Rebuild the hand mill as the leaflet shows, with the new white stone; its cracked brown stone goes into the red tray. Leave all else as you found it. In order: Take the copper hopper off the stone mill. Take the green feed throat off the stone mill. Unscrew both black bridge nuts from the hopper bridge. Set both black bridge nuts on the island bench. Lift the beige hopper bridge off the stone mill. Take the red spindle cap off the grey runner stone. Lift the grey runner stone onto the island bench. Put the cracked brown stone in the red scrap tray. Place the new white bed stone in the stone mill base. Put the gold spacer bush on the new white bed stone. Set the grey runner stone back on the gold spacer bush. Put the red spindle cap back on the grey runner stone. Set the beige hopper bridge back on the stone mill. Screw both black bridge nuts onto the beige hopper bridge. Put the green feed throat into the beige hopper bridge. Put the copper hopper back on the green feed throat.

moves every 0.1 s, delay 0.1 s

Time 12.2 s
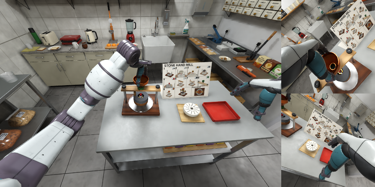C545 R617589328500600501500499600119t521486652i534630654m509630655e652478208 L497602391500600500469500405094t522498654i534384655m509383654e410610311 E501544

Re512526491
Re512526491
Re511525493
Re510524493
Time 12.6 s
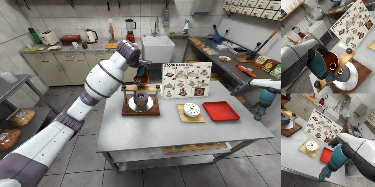C545 R618589327500600501501499600119t521486652i534630654m509630655e657489203 L497602391500600500469500405094t522498654i534384655m509383654e411610311 E501544

Re509525494
R499500500e508524495
Re507523496
Re507522496
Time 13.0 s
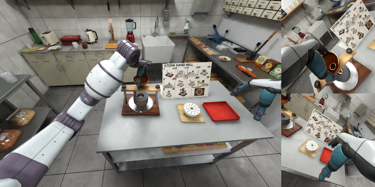C545 R617589328500600501501499600119t521486652i534630654m509630655e661499200 L497602391500600500469500405094t522498654i534384655m509383654e410610311 E501544

Re506521497
R497500502500499500500t500502501i500495501m500498500e506520500 L500496500
R488503506t500505501i500491501m500494500e507521511 L500487500
R476504512499498500500t500509501i500489500m500491500 L498475499
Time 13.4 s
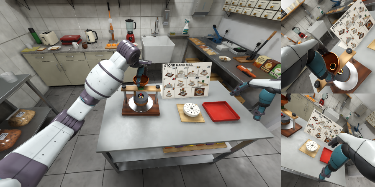C545 R617589328500600501500499600119t521487652i534628654m509630655e664509199 L497601391500600500469500405094t522498654i534384655m509384654e411610312 E501544

R465505519499497500500t500511501i500490500m500490500 L491470496
R457507524500497500500t500511501i500491500m500490500 L482475491
R453507525500497500500i500490500m500489500 L470495483
R452506525500497499500i500489500m500489500 L460514476
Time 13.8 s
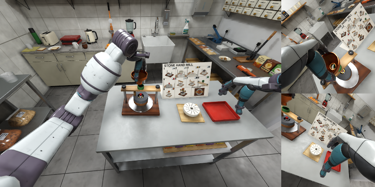C545 R603592335499600500497500600097t521499655i534614655m509618654e668524213 L493590389500600500469500405094t522498654i534384655m509384654e409605314 E501544

R453506524500497499500t500502498i500490500m500489500 L456522474
R453505523500497499500t500505499i500495500m500490500 L457521475
R453506524500497499500t500508499i500497500m500495500e484560560 L458522475
R453507525500496500500t500510500m500497500 L457523474
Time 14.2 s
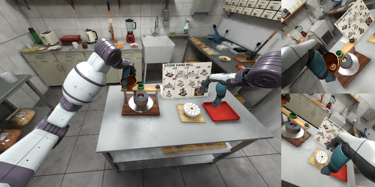C545 R583594346500600500493500600078t522505653i534602655m509604655e668553239 L476598378500600501469501405094t522498654i534384655m509384654e393612301 E501544

R453507525500496500500t500504500i500497500m500497500 L456523474t502471499i497516500m501514499e456507456
R452507524500497499500t501518499i499489499m500489498 L457524475
R452507524501497499500t500502500i500499500m500499500 L462531478
R452507525501497499500t500506500i500499500m500499500 L470539482
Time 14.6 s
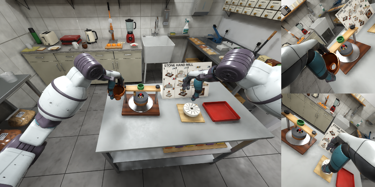C545 R563597356499600500488500599061t522516653i533597654m509597654e656574264 L457608367500600501469500405094t522498654i534384654m509384654e374616281 E501544

R453507525500497500500t499495500i501506500m500505501 L483547490
R453507525500496500500e459525544 L494552497
R454507525501496500500i500503500m500503500 L500555500
R454507524501497500500 L500552500
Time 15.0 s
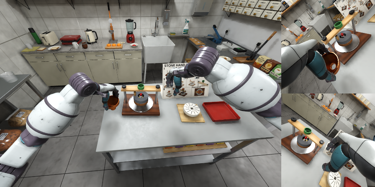C544 R542600368500600500483500598062t521517653i534599654m509599654e639586285 L448628362500600500469500405094t523498653i534384654m509384654e367621264 E501544

R453506524501497500500 L500543499
R452506524501497500500 L500533499
R453507524501497500500 L500523500t500470499i498516501
R454507524500497500500 L500515500
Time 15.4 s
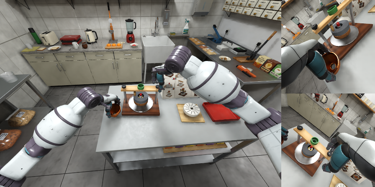C545 R521602378500600500478500598064t521516653i534600654m509600654e621592301 L448647361499600499469499405094t523498653i534384654m509384654e367626255 E501544

R456507523500497500500e463501525 L501508500
R461506521501497500500e468499521
R471505516
R482504510501499501500
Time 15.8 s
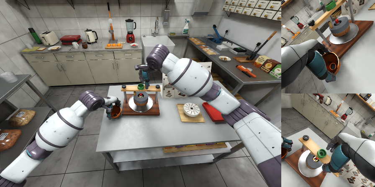C545 R502605388501600499474501596064t521516653i534600654m509600654e604593313 L448651362499600500469500405094t522498653i534384654m509384654e368627254 E501544

R492501505
R499500502
hold
hold
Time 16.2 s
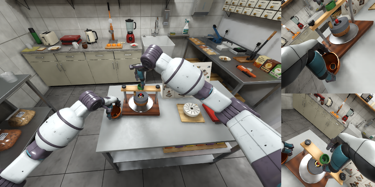C544 R497606391500600500473500596064t521516653i534600654m509600654e599593315 L448651362499600500469500405094t522498653i534384654m509384654e368627254 E501544

hold
R503507498t500503500i500498500m500498500 Lt500479500i498511501m501509500
R504514496t500507500i500494500m500495500 L500501500t500494500i499503500m500503500
R503518497t500510500i500491500m500491500 Lt500501500i500499500m500499500
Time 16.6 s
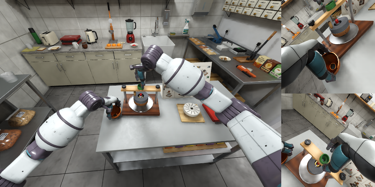C545 R497607391500600500473500596063t521516653i534600654m509600654e600594314 L448651362499600500469500405094t522498653i534384654m509384654e368627254 E501544

R501515499t500511500i500490500m500490500
R500509500t500510500i500489500m500489500 Li500499500m500499500
Rt500509500i500502500m500501500 Lt500500501
Rt500499500i499499500m500500499 Lt500503500i500497500m500497500
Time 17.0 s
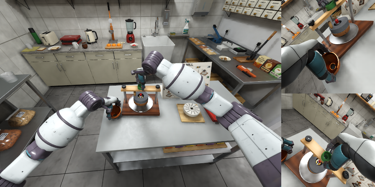C545 R498612390499600501473499596042t521529653i534591655m509590655e601596312 L448651362500600500469500405098t522501653i534382654m509382654e368627253 E501544

Rt501507498i499494499m500495498 Lt500507500i500493500m500493500
Rt502517495i499486498m500487497 Lm500494500
Rt502523493i498485497m500486496 Lt499503500i499498501m500498501
Rt502525493i498483497m500484496 Li499502501
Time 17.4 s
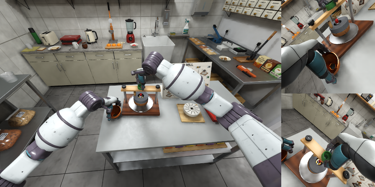C545 R498613390500600500473499596039t522532652i534592655m509590654e601597311 L448651361500600500469500405111t522507653i534375654m509376654e368627253 E501544

Lm500501500
R500499498 L500498500
R500491498 L500488500
R500481498 L500475500
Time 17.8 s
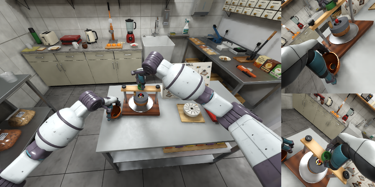C545 R498613390500600500473500596038t522532653i534591655m509589654e601597311 L448651361500600500469500405110t521507653i533377655m509377655e368627253 E501544

R500470499t502524493i498484497m499485496 L500461499
R503466497t501511496i499488497m499486496e501482509 L500453499
R519471496t500505499i500493498m500493499 L501448500
R528485496t498478508i501508503m501508505 L501458500
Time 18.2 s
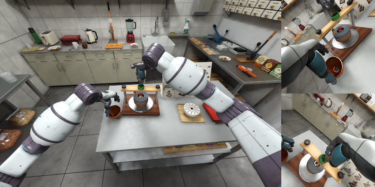C545 R499602389500600500473500596000t524557646i532574652m508573650e601591314 L448635362500600501469500405110t521507653i533377655m509377654e367623259 E501544

R519496499m501510505 L501479500
hold
hold
Rm500501500
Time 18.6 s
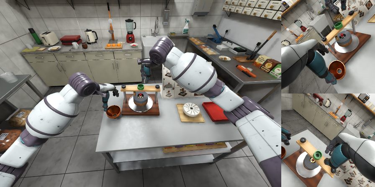C545 R506598389499600500473500596023t522537653i533581655m509580655e606589312 L448624362499600500469500405110t521507653i533377655m509377654e366620265 E501544

hold
R501500499
R501500500
R494506501t500497500i500503500m500503500
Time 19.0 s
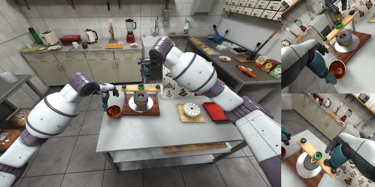C545 R506598389500600500473500596026t522535654i533581655m509581655e607589313 L448624362500600500469500405110t521507653i533377655m509377654e367620265 E501544

R485513502t500493500i500507500m500507500
R481516502t500490500i500509500m500510500
R483513502t500489500i500510500m500511500
R490509501t500489500i500511500m500511500
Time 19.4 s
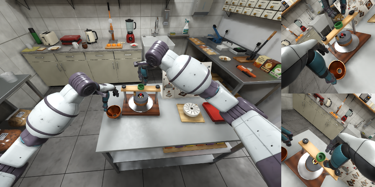C545 R501602389500600500473500596039t521529654i533588655m509588655e603592314 L448624362500600500469500405110t521507653i533377655m509377654e367620265 E501544

R496504500t500490500i500509500m500509500
hold
hold
hold
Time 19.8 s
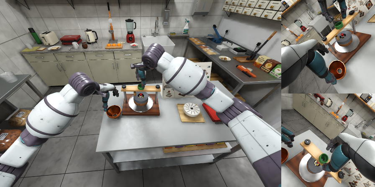C545 R498604390500600500473500596063t521517654i533599655m509600655e600593314 L448624362500600500469500405110t521507653i533377655m509377654e366620265 E501544

hold
R500507499
R500514499t500504500i500498500m500498500
R500517499t500508500i500495500m500494500
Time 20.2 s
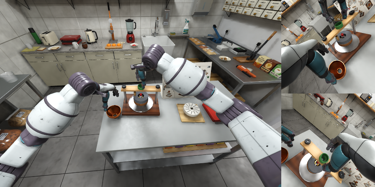C545 R498606389500600500473500596064t521516654i533600655m509600655e601593314 L448624362500600500469500405110t521507653i533377655m509377654e367620265 E501544

R500515500t500510500i500492500m500491500
R500514500t500511500i500490500m500490500
R500512499t500511500i500489500m500490500
R500508499t500500499i500499499m500499499 L500500500
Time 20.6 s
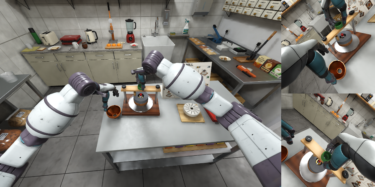C545 R498612390500600501473499596044t521527654i534592655m509591655e601597312 L448624362500600500469500405110t521507653i533377655m509377654e366620265 E501544

Rt500500499i500498499m500499499
hold
Rt500502500
Rt500502500m500496500
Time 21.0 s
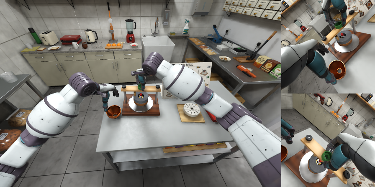C545 R498614390499600501473499596043t521529653i534593654m509592654e601597311 L448624361500600500469500405110t521507653i533377655m509377654e367620265 E501544

Rt500503499i499495499m500496499
hold
Rt501504499i499494500m500495499
hold
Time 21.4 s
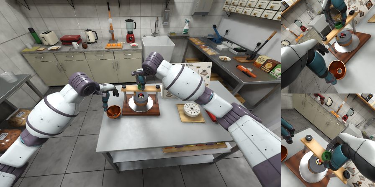C545 R498614390500600500473499596041t521530652i534593654m509591654e601597311 L449624362500600500469500405110t521507653i533377655m509377654e367620265 E501544

Rt501505499i499493499m500495499
Rt501506499m500494499
Rt501507499i499493499m500494498
Ri499492499m500493498
Rt501508498
Rt501509498i499491499
Rt501510498m500492498
Rt501511498i499490499
Ri498490498
Rt501512497i498489498m499491498
Rt501513497
R501499498t501514496m500490497 L500498499t500499500m500502500
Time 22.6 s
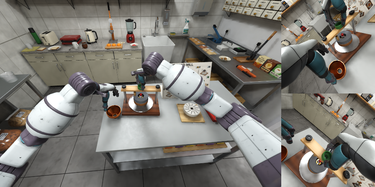C545 R498614390500600500473499596039t522532652i534592655m509591654e601597311 L449624362500600500469500405110t521507653i533377655m509377654e367620265 E501544

R501490498t501515496i499488498 L501488499t500495500i500504500m500505500
R501478498 L503476500500502500500t500492500i500507500m500509500
R502464498t501517496i498487498m500489497e500481511 L509465502500507500500t500490500i500510500m500510500
R508461498e504478510 L515463504500511500500t500490499i500510499m500511500
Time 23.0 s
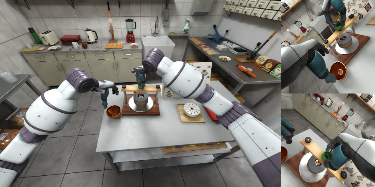C545 R499607389499600500473499596039t521532652i534591655m509590654e601596312 L449617362500600500467500406097t522501654i533383655m509384654e367618268 E501544

R526470498t502523494i498484497m499486496 L521468512500515500500t500490499i500510499m501511500
R545485497 L524477521499517500500t500490500i500510500m501511500
R556495497t502526493 L524489534499516500500t500490500i500510500m500511500
R557498496 L522498543500515499500t500489500i500510500m500510500
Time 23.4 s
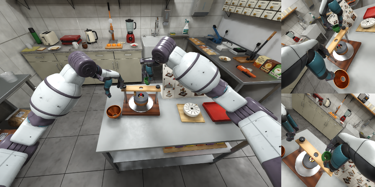C545 R512597388500600500473500596038t521530653i534590655m508588654e609589311 L458605369499600500446499416070t522488653i533397654m509398654e372612282 E501544

R556499496 L517503545500513499500t500490500i500511500m500510500
R555500496t502524494i498486497m500488497e541491469 L513505543501510499500t500491500i500511500m500506500
R553505495t501519496i499488498m500491498 L510505533501507500500t500492500i500504500m500505500
R550514492t501518496i499489498 L507503521501505500500t500498500i500504500m500504500
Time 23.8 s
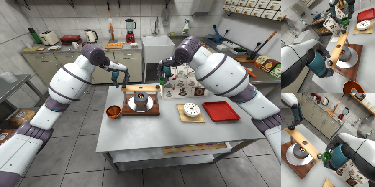C545 R536597386500600501473499596038t521530653i534590655m508588654e627587298 L465606387500600499432499427046t521476653i533410654m509409654e382609296 E501544

R541529490t502520495 L503502510t500498500
R529542490t502519496 Li500501500m500501500
R516551493t502522494i498488497m500490497 Lt501489498i500505499m500505498
R507554497t502519496i498490498m500491498 Lt500498500i500501500m500501500
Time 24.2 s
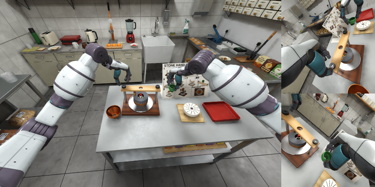C544 R552611383500600500473500596039t521530653i534589655m508588654e639588283 L467607391500600500429500429040t522473653i533412654m509412654e385608299 E501544

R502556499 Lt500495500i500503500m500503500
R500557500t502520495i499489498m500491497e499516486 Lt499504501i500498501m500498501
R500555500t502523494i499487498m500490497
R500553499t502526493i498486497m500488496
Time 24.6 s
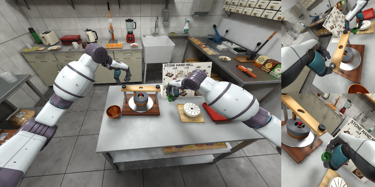C545 R553635382500600500473500596039t521530653i534589655m508588654e640596275 L467607391500600500430500429035t522469653i533414655m509414654e385608299 E501544

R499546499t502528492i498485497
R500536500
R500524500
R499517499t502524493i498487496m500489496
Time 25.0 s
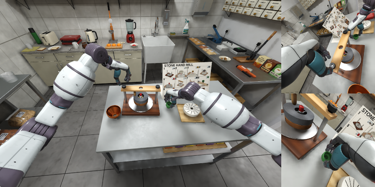C545 R553654382500600500473500596038t521530653i534589655m509588654e638602272 L467607391500600500430500429038t521471653i533413655m509413654e385608299 E501544

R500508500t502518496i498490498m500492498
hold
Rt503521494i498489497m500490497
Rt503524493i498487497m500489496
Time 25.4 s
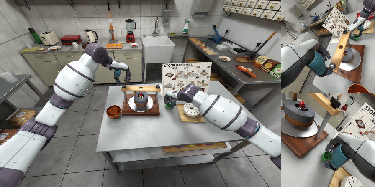C544 R553656383500600500473500596038t520530653i534589655m508588655e637604271 L467607391500600500430500429038t521471653i533413655m509413654e385608299 E501544

Rt504527492i498486497m500487496
hold
hold
Rt501514497i499493499m500494498
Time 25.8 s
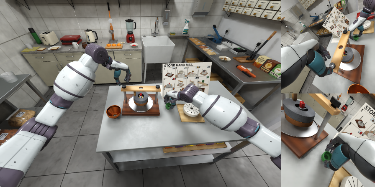C544 R553656382500600500473500596037t521531652i535589654m508588654e637604271 L467607391500600500430500429038t521471653i533413655m509413654e385608299 E501544

Rt499500500i500499500m500499500
R500501500t500499500i500501500m500501500
hold
Rt500499500i500501500m500501500
Rm500501500
Rt500495500i500505500m500505500
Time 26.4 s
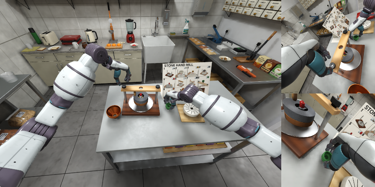C545 R553656382500600500473500596042t521528653i535591655m508590655e637604271 L467607391500600500430500429038t521471653i533413655m509413654e385608299 E501544

R500498500t500493500i499506500m501506500
R500488500t501494500m501504500
R500475500i499500500
R500461500
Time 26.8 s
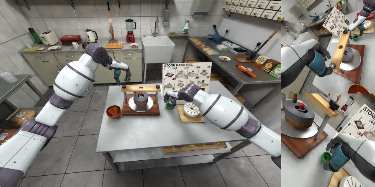C545 R553653382500600500473500596054t521521653i534596655m509596655e637603271 L467607391500600500430500429038t521471653i533413655m509413654e385608299 E501544

R500452500e507481510
R500447501e507479512
R500446501e505480513
R499446500
